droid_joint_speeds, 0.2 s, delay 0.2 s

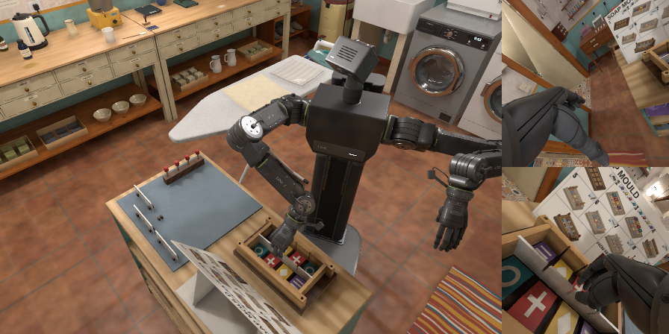R joints 108 17 -129 108 59 -72 121, 522 -83 915, 1 -7 -100, 93 -36 4, 9, tips 12 29 104, 20 50 105, 5 50 105, -9 35 49, -18 35 44. L joints 147 90 -124 130 81 -80 40, 418 344 1117, 0 0 -100, -100 0 0, 81, tips 13 10 103, 18 -89 104, 3 -90 105, -11 -90 102, -24 -88 86. Torso joints 726. Base. Camera 1138 77 1936, -66 -29 -70, -38 93 -2

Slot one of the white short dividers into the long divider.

[0.13, 0.65, -0.23, 0.15, -0.25, 0.22, -0.31, 0.82, 0.000, 0.000, 0.000, 0.000, 0.000, 0.000, 0.000, 0.000, 0.000, 0.000, 0.004, 0.012, 0.004, -0.008, 0.013, -0.01, 0.02, -0.01, 0.00, -0.01, 0.01, -0.01, 0.00, 0.000, 0.000, 0.000, 0.000, 0.000, 0.000, 0.000, 0.000, 0.000, 0.000, 0.000, 0.000, 0.000, 0.000, 0.000, 0.005, 0.000, 0.000, 0.00]
